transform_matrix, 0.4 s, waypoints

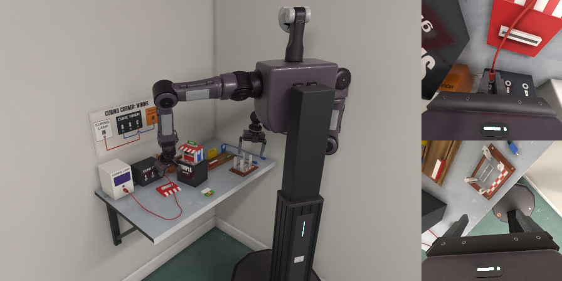R 268 84 151, 2 13 -99, -21 -97 -14, 110. L 347 556 50, 46 18 -87, -53 84 -11, 12. Base. Camera -1025 612 828, 89 -21 -40, -24 -97 -1
right matrix: 0.978 -0.206 0.023 0.268 -0.207 -0.969 0.134 0.084 -0.005 -0.136 -0.991 0.151; gripper: 0.110
left matrix: -0.712 -0.533 0.457 0.347 -0.513 0.839 0.178 0.556 -0.478 -0.107 -0.872 0.050; gripper: 0.012
base: 0.000 0.000 0.000

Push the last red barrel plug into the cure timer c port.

left matrix: -0.712 -0.533 0.457 0.355 -0.513 0.839 0.179 0.561 -0.479 -0.107 -0.871 0.051; gripper: 0.000
